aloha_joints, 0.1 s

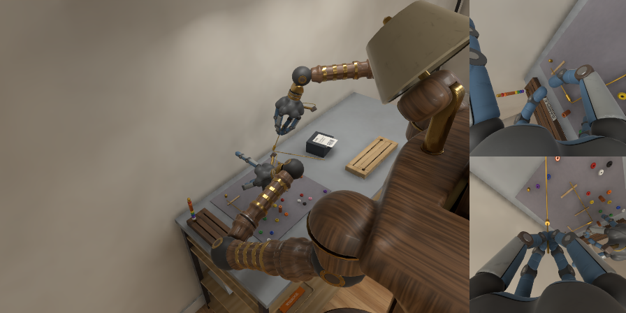R joints 63 97 -92 104 99 -68 -52, 724 -315 1129, 21 24 -95, -7 97 23, 0, tips 0 -8 179, 9 0 180, 0 9 180, -9 0 180. L joints 17 53 -88 110 2 -107 158, 697 -53 990, 75 18 -63, 3 -97 -25, 12, tips 0 16 163, 146 0 158, 0 -16 163, -146 0 157. Torso joints 392. Base. Camera -98 653 2023, 60 -49 -63, -69 -72 -10
[0.292, 0.922, -1.540, 1.918, 0.035, -1.875, 2.764, 0.06, 0.000, 0.016, 0.163, 0.146, 0.000, 0.158, 0.000, -0.016, 0.163, -0.146, 0.000, 0.157, 1.099, 1.693, -1.607, 1.813, 1.728, -1.184, -0.916, 0.00, 0.000, -0.008, 0.179, 0.009, 0.000, 0.180, 0.000, 0.009, 0.180, -0.009, 0.000, 0.180, 0.392, 0.000, 0.000, 0.000]

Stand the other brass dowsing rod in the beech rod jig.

[0.303, 0.910, -1.441, 1.895, 0.185, -1.874, 2.716, 0.06, 0.000, 0.015, 0.162, 0.146, 0.000, 0.157, 0.000, -0.015, 0.162, -0.145, 0.000, 0.158, 1.164, 1.714, -1.620, 1.857, 1.705, -1.162, -0.783, 0.00, 0.000, 0.006, 0.171, -0.010, -0.001, 0.168, 0.000, -0.009, 0.168, 0.009, 0.000, 0.169, 0.392, 0.000, 0.000, 0.000]
